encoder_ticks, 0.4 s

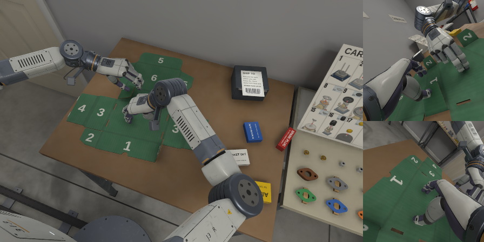R joints 56 29 -63 91 87 -71 -47, 511 -28 817, 1 1 -100, -11 99 1, 75, tips 15 2 124, 24 91 126, 7 93 125, -10 41 62, -21 40 56. L joints 65 37 -77 75 136 -43 -76, 614 52 854, 10 -49 -87, -17 85 -50, 43, tips 15 -18 124, 24 -76 126, 7 -75 125, -10 -40 66, -22 -39 59. Torso joints 632. Camera 189 -283 1513, 47 16 -87, 34 -94 1
2689,2376,1336,3079,3035,1235,1517,75,15,2,124,24,91,126,7,93,125,-10,41,62,-21,40,56,2790,2466,1169,2896,3593,1559,1188,43,15,-18,124,24,-76,126,7,-75,125,-10,-40,66,-22,-39,59,632

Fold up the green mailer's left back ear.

2673,2376,1333,3060,3038,1244,1493,71,15,4,124,24,90,126,6,90,125,-10,41,64,-21,39,57,2773,2442,1176,2868,3587,1560,1174,41,15,-19,124,24,-76,126,6,-76,125,-10,-40,67,-21,-39,59,631
